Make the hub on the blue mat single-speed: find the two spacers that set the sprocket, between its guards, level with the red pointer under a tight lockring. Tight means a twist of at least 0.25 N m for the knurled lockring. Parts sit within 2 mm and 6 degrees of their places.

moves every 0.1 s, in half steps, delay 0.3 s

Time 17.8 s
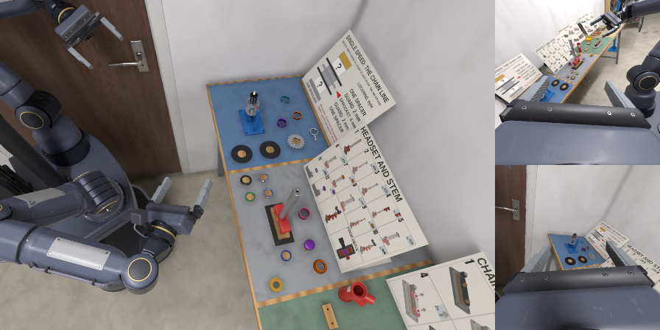C560 R478661331530510595587457477110e385643292 L411648425576531443435533432110e292639435

hold
R499494502 L500496500
R499482502e500484500 L499484502e500484500
R500468500e500466500 L499468502e500466500
R500456500e500456500 L499454502e500456500
R500450500e499458502 L500448500e502458501
R500448500e499458502 L500450500e502458501
R499456502e500460500 L500460500e500460500
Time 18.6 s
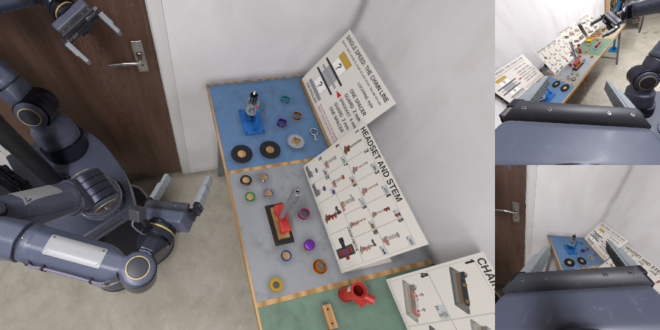C560 R478654331530510595587457477110e385637292 L411642425576531443435533432110e292633435

R499460502e500460500 L499462502e500460500
R500460500e500458500 L499458502e498458499
R500460500e500458500 L499458502e498458499
R499460502e500460500 L500460500e500460500
R499466502e499462497 L500468500e498462499
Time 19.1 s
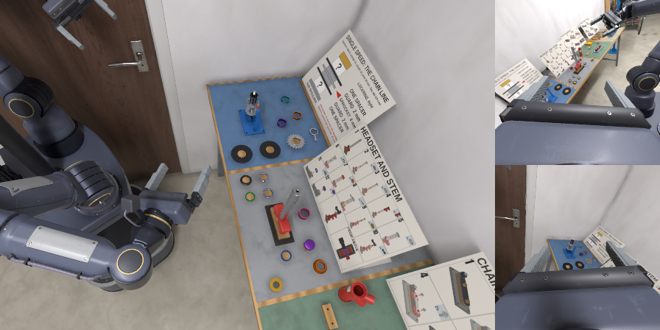C560 R478642331530510595587457477110e385626293 L411629425576531443435533432110e292622435

R500482500e499472497 L500482500e498470499
hold
L499500502
R499498502
hold
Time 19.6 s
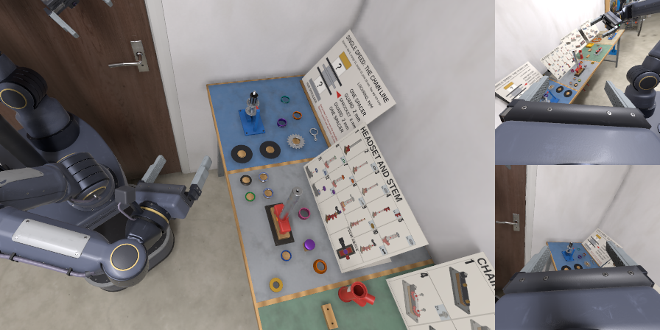C560 R478635331530510595587457477110e385617292 L411623424576531443435533432110e292613435

hold
B502499499
B508494495
B517488489
B526481483
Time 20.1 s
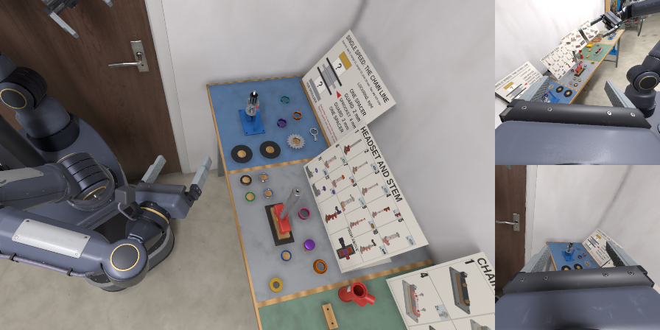C560 R478635331530510595587457477110e385618292 L411623425576531443435533432110e293614435

B533475478
B539470474
B545467471
B549463468
B550462467
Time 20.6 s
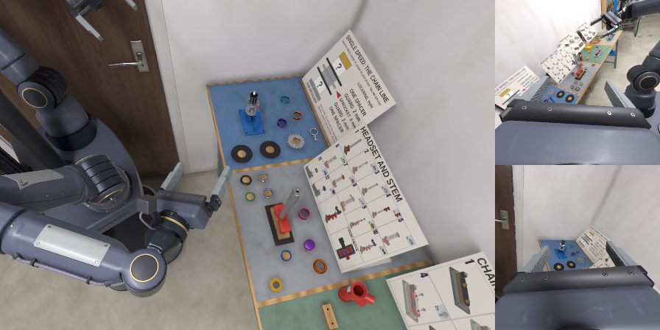C560 R494635324536510593586457471110e399618291 L434623422572531438430533436110e316614441

B553460465
B552461465
B550462467
B546465470
B540470473
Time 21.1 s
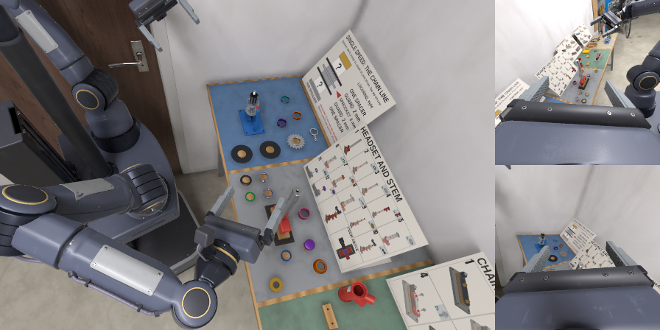C560 R522635308548510587581457460110e423618288 L475623413563531429423533446110e361614447

B535474477
B527480482
B520485487
B511492493
hold
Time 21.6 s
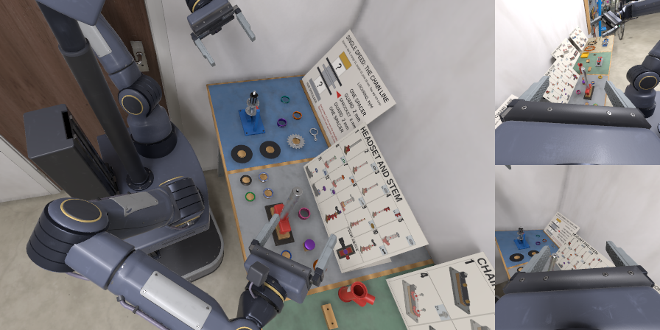C560 R542635293556510582577457453110e442618283 L506623402556531423418533454110e395614447

hold
hold
hold
hold
hold
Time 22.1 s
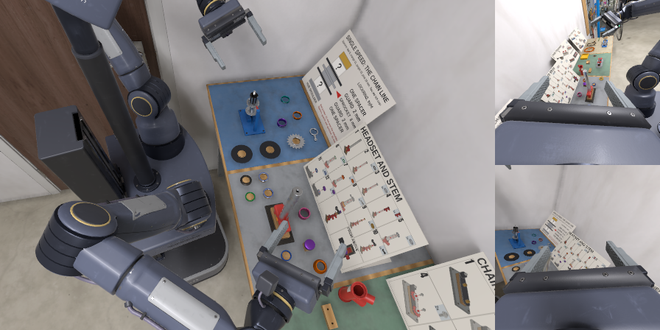C560 R544635291557510582576457452110e444618283 L509622401555531422417533455110e399614447

hold
L512520511503492505460
L525546523508484510460
L537568532512476516460
L545588541515468521460
L548596544515464522467
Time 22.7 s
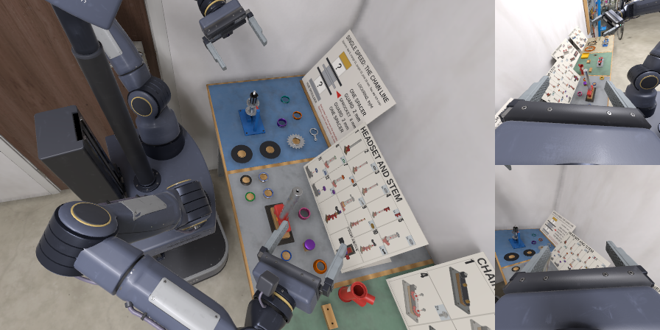C560 R544635291557510582576457452110e444618283 L511626402557534425418532452110e400613446

L548596546514464524500
L546594545512464526500
L546594545512464526500
L546596547510464525500
L544596545507464527500
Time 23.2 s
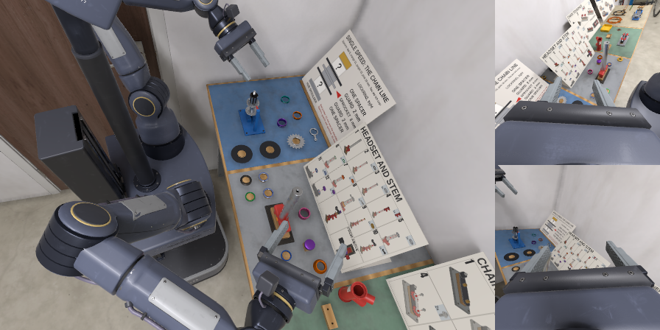C560 R544635291557510581576457452110e444618283 L523650414567555450430523432060e408608443

L544594545505464528500
L544592545506464526500
L542592544504464526500
L540594544501464527500
L540594544499464529500
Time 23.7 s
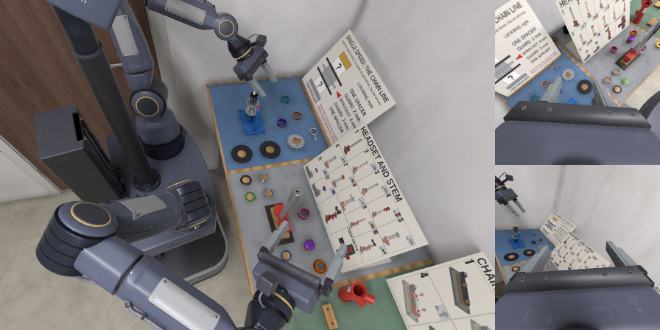C560 R544635291557510581576457451110e444618283 L536677426562575477452513413060e429604445

L541592542499464529500e615508472
L539590541497464528500e617514454
L539592539495466526500e618524451
L540590537498476516500e609536464
L542590538500488506500e599544478
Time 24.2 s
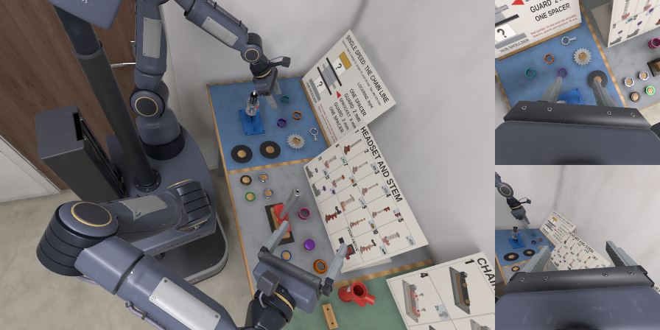C560 R544635292557510581576457451110e444618283 L546700437547588493478504403060e453605443

L538586535e585548491
L533584531500500500500e573552507
L522562520e548542515
L510540511
L503520503
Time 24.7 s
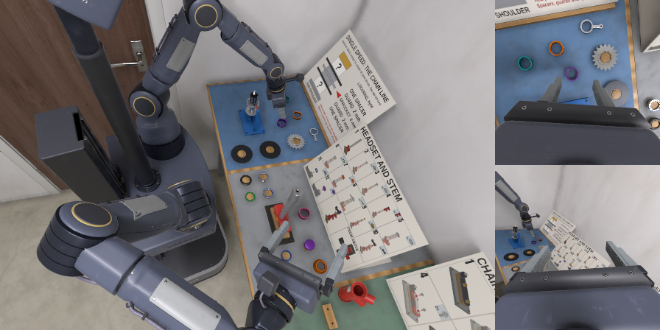C560 R544635291557510581576457451110e444618283 L558728447535594499496500400060e486619436

L499508502
hold
hold
hold
L498498499
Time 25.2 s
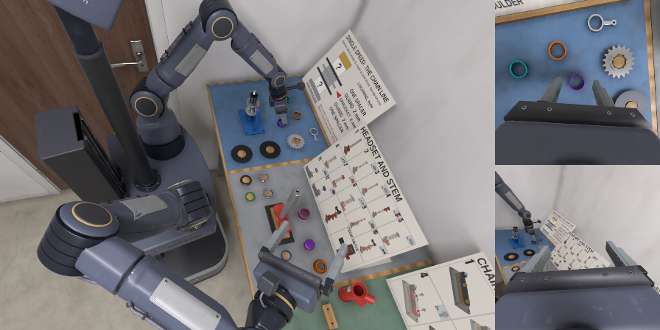C560 R544635291557510582576457452110e444618283 L561736450535594499496500400060e490623438

hold
hold
hold
hold
L496498501
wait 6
L498512499
L498526499
L498538499
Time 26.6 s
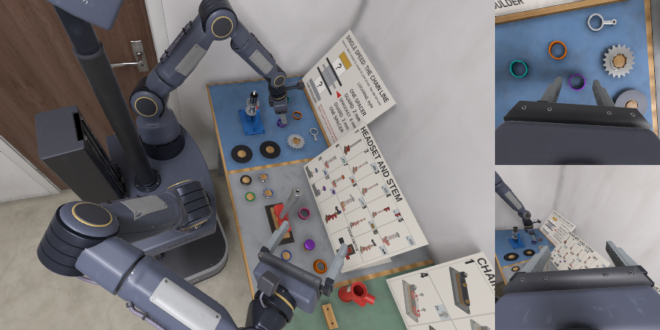C560 R544635291557510582576457452110e444618283 L561736450535594499496500400060e490622438

L500540500
L498532501
L498518501
L498510499
hold
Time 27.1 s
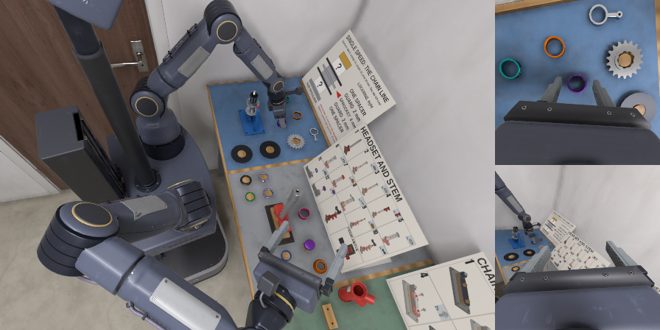C560 R544635291557510582576457452110e444618283 L561745449535594499496500400060e494628440

L498500501
hold
L498498501
hold
L498498501499500498468
hold
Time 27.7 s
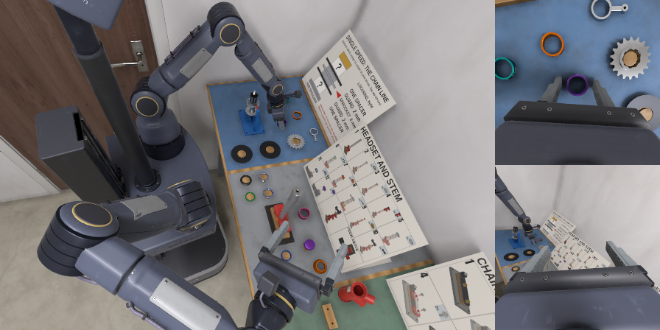C560 R544635291557510582576457452110e444618283 L561747449535594499496500400060e495629440

L498498499500500500500
hold
hold
hold
hold
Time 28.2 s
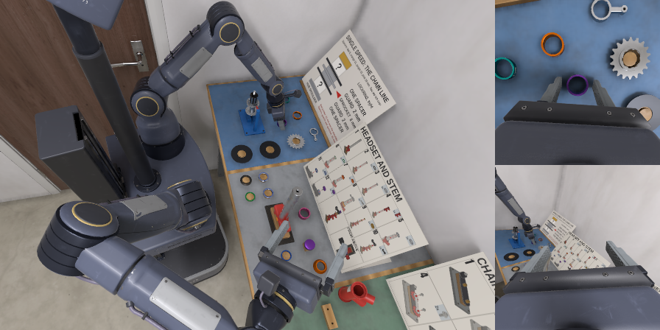C560 R544635291557510582576457452110e444618283 L561747449535594498496500400049e495629441

hold
L498496501
L498480501
L498460501
L498434499500504500500
L496416499500508500500
L492406500500510500500
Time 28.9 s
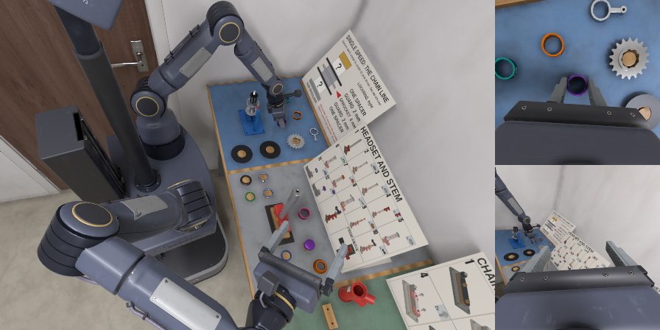C560 R544635291557510582576457452110e444618283 L561744449535593498496500400040e493626440

L487406501500512500500
L476406504500514500500
L461414506499512502500
L444428510500512500500e423464517
L429440512500512500500
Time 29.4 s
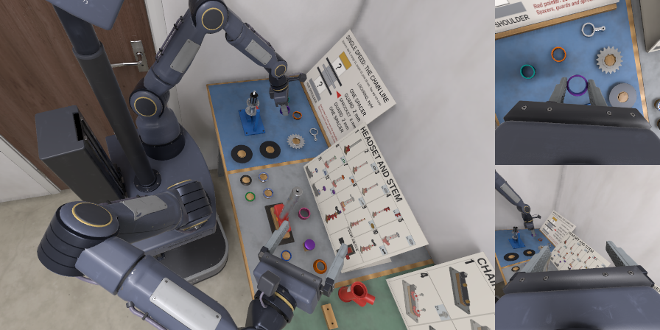C560 R544635291557510582576457452110e444618283 L559720449536593495487500401040e478614438

L418454514500512500500
L414468513499512502500
L415478515499508502500
L422488515500504500500
L446504511500502500500
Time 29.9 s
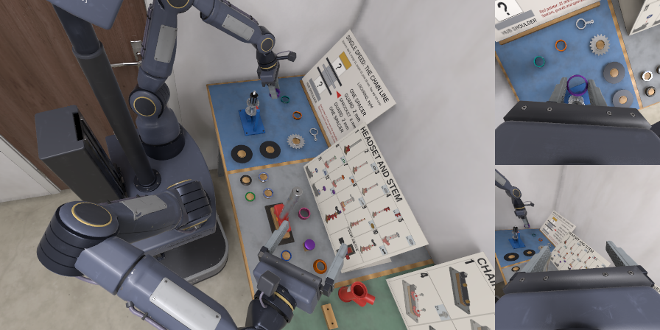C560 R544635291557510582576457452110e444618282 L541703452535593491475500403040e455605442

L474514506
L491512502
L496506501
hold
hold
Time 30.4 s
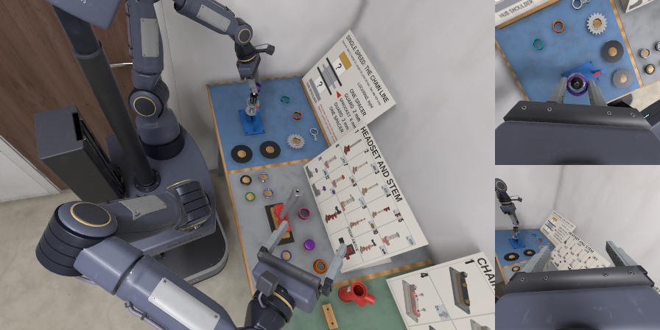C560 R544635291557510582576457452110e444618282 L527703454534593490472500404040e444604443

hold
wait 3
L500512500
L500526500
L500534500
L500534500
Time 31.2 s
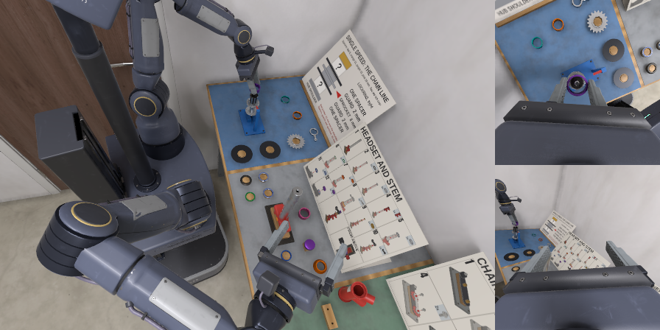C560 R544635291557510582576457452110e444618283 L526704454534593490473500404040e445604443

L498534501
L498534501
L498532499
L498528499
L499522502
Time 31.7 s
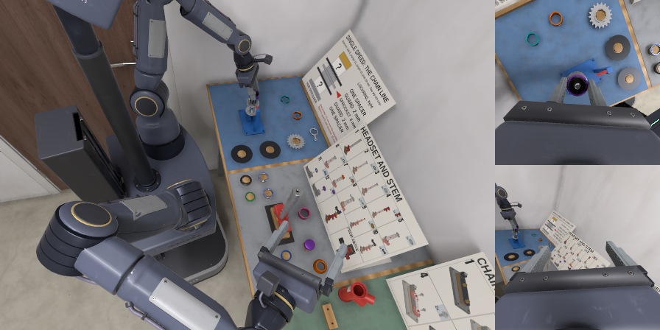C560 R544635291557510582576457452110e444618283 L526714454534593490472500404040e452606445

L499514502
hold
L498504499
hold
L498504499499500502500
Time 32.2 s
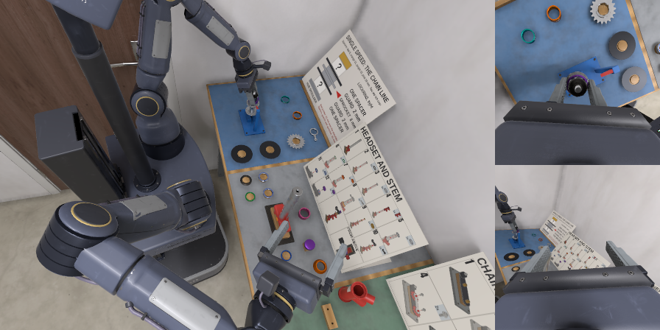C560 R544635291557510582576457452110e444617283 L526719454535593490472500404040e455607446

hold
L500504500499500502540
L500504500499500502540
L498502499500500500540
L500500500500500500540
L499496502500500500540
L498496501500500500533
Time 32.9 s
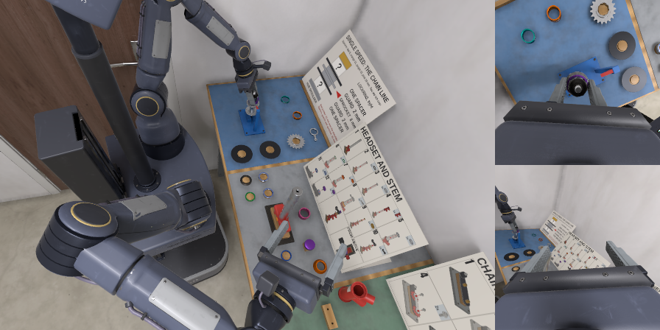C560 R544635291557510582576457452110e444618283 L526719454534593490472500404050e455607446

L498494501
L498478499
L502460494500502500500
L514456469501510502500
L526468441501518504500
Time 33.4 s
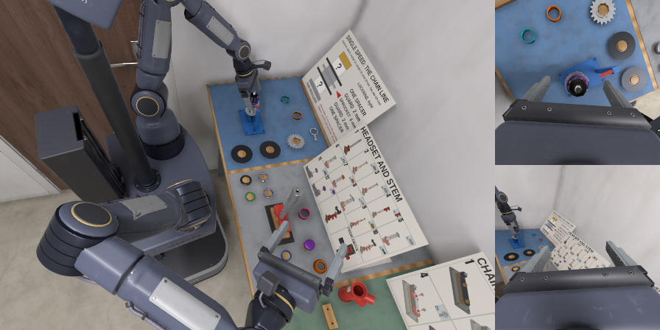C560 R544635291557510582576457452110e444618283 L526718454534593490473500404104e454606445

L532500426501522504500
L535530420501524504500
L537546421503524505500
L535550422503524505500
L532554424501524504500
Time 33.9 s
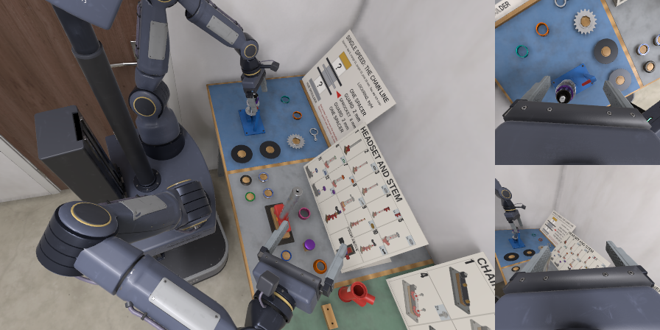C560 R544635291557510581576457452110e444618283 L533712441530594486459500409104e459606440

L532556424501524502500
L530556431501518502500
L526552441500512500500
L516542463500506500500
L507530483e527520499
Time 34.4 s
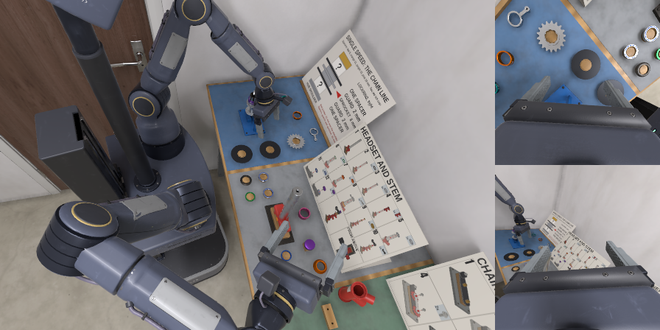C560 R544635291557510581576457451110e444618283 L543727420522596483440499420104e480613432

L502518494e513512505
hold
L498500501
hold
hold
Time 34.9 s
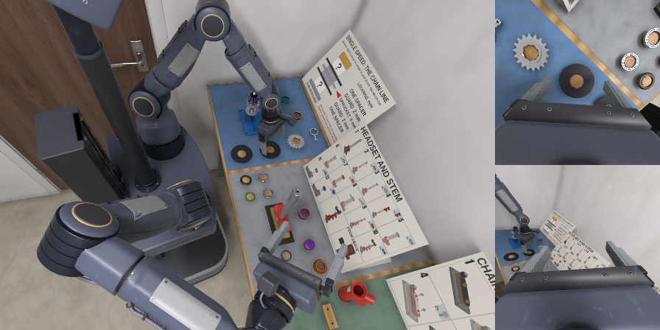C560 R544635291557510582576457452110e444618283 L546736412520596482437499423104e487618431

L498514501501500498500
L496528501
L496538501499500498500
L498540501
L498532501
L498518499
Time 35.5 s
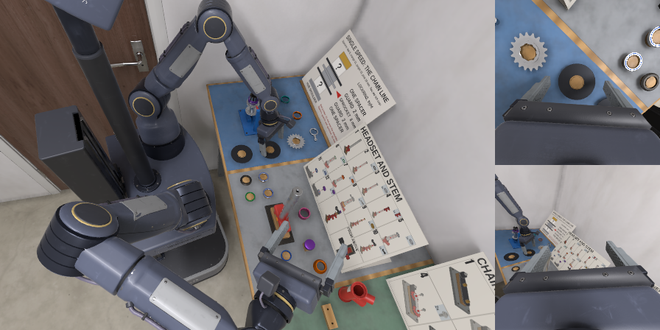C560 R544635291557510582576457452110e444618283 L546741412521596482437500423104e490621431

L498508499
L499502502
hold
L498500501
hold
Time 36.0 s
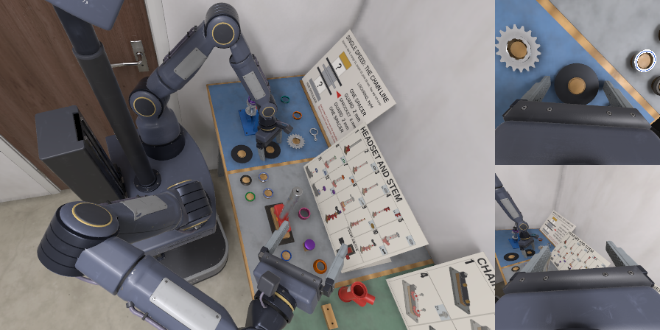C560 R544635291557510582576457452110e444618283 L546747412522596482437500423104e494624432

hold
L498498501500500500470
hold
hold
hold
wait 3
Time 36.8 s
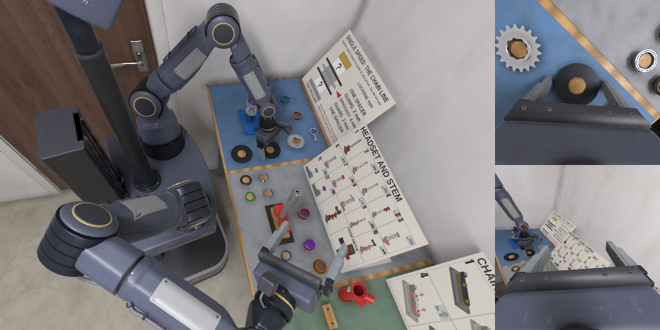C560 R544635291557510582576457452110e444618283 L546747412522596482437500423087e494624432

hold
L498488499
L498466499
L498438501501496498500
L498414501500492500500
L498402501500488500500
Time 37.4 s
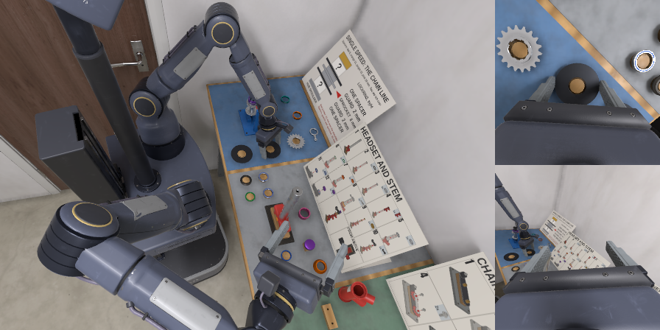C560 R544635291557510582576457452110e444618283 L546744412522596482437500423086e491622432

L499396504500484500500
L492402514500482500500
L486408531500482500500e430464506
L476426554499482502500e435474520
L466450576501482502500e441480528
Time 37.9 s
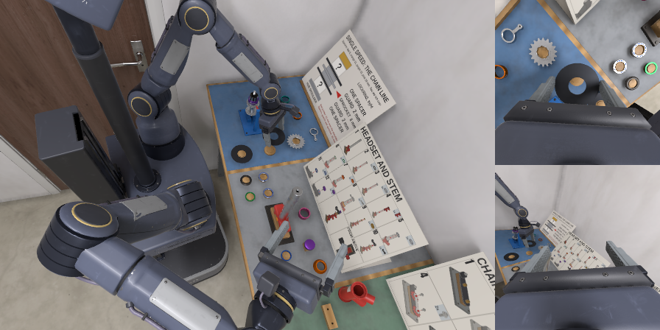C560 R544635291557510582576457452110e444618283 L546718414525596485447500415086e473609427

L458468588502482501500
L455474594500482500500
L455478594500484500500
L457480592500482500500
L461496585502486501500
